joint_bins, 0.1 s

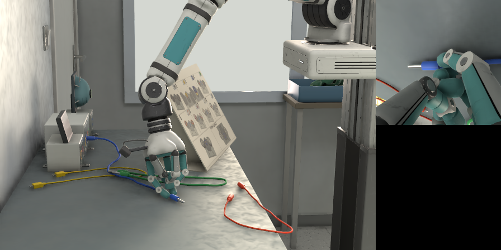R joints -30 66 79 32 40 135, 542 375 20, -18 29 -94, -66 -74 -10, 17, tips 0 31 91, 13 -7 148, 5 10 147, 6 -4 126, 18 3 107. Torso joints 850. Base. Camera 616 1827 515, -8 -97 -22, -100 8 1

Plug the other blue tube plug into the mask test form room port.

128 128 128 128 128 128 28 128 128 128 128 128 128 128 128 128 128 128 128 128 128 128 128 128 128 128
